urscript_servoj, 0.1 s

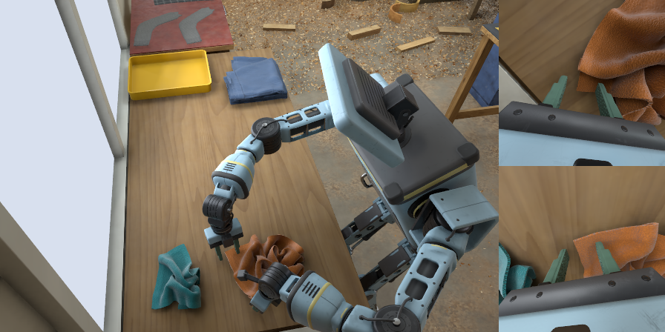R joints 111 5 -91 54 -84 77 -48, 605 5 22, -7 21 -98, -99 -11 5, 49. L joints 120 42 -106 98 -89 63 3, 548 188 24, 10 -19 -98, -78 -62 4, 52. Torso joints 379. Base. Camera 722 652 1198, -18 -63 -75, -96 28 0
servoj([1.9342, 0.0888, -1.5914, 0.9491, -1.4743, 1.3484, -0.8390]) # right
rq_move(142) # right
servoj([2.0984, 0.7403, -1.8481, 1.7051, -1.5578, 1.0915, 0.0594]) # left
rq_move(135) # left
set_torso([0.379])
set_base([0.000, 0.000, 0.0000])

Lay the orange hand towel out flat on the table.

servoj([1.9299, 0.0855, -1.5932, 0.9469, -1.4766, 1.3442, -0.8386]) # right
servoj([2.0942, 0.7370, -1.8483, 1.6989, -1.5593, 1.0884, 0.0568]) # left
rq_move(136) # left
set_base([0.000, 0.000, -0.0001])
